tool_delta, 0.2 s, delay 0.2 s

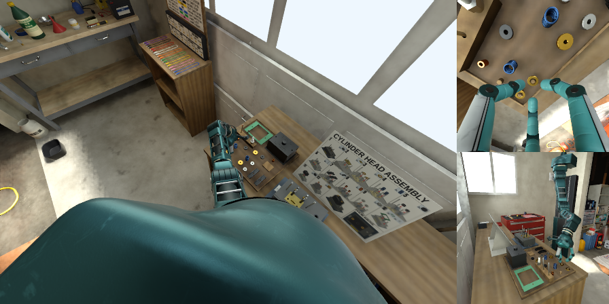R -2 798 496, 0 100 0, -65 0 -76, 32, tips 0 -24 153, 21 12 152, -21 12 152. Base. Head 30 59. Camera 1716, 0 86 51, 100 0 0

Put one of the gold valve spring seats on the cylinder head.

R502501534500500499503t500498500i501501500m498501500 B500500500
